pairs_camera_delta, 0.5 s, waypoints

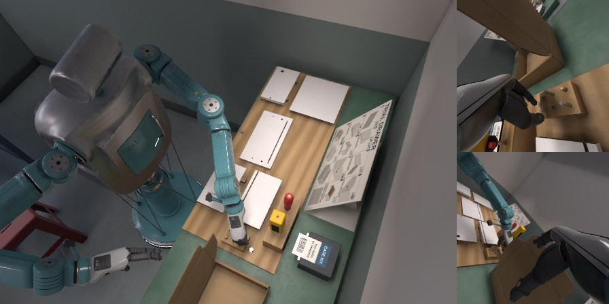R -241 303 863, 51 36 78, 83 -45 -33, 96, tips 15 -12 123, 21 106 124, 4 106 125. L 56 298 1106, 35 48 81, -5 -85 52, 11, tips 15 -28 124, 15 -65 125, 6 -43 74. Base. Camera 1172, -11 -51 -85

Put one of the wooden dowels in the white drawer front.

R: position x=+0 y=+0 z=+0 thumb thumb_x=+0 thumb_y=+0 thumb_z=+0 index index_x=+0 index_y=+0 index_z=+0 middle middle_x=+0 middle_y=+0 middle_z=+0 | L: position x=+1 y=+7 z=+12 rotation rx=-0.1 ry=+0.1 rz=+0.0 grip=+1 thumb thumb_x=+0 thumb_y=+0 thumb_z=+0 index index_x=+0 index_y=+0 index_z=+0 middle middle_x=+0 middle_y=+0 middle_z=-1 | base forward=+0 left=+0 turn_left=+0.0
